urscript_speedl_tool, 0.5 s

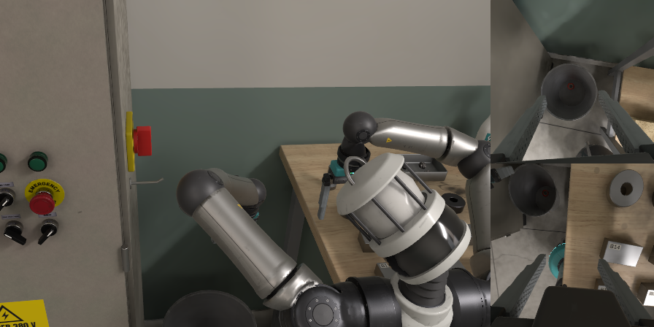R 276 729 909, 0 100 0, 98 0 17, 80. L 28 916 1019, -17 91 36, 90 0 43, 80. Camera 1739, 4 56 83, 100 -7 0

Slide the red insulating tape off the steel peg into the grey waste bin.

speedl(in_tool([0.000, 0.000, 0.000, 0.00, 0.00, 0.00]), a=5) # right
rq_move(0) # right
speedl(in_tool([-0.001, 0.000, -0.003, 0.00, 0.00, 0.00]), a=5) # left
rq_move(1) # left
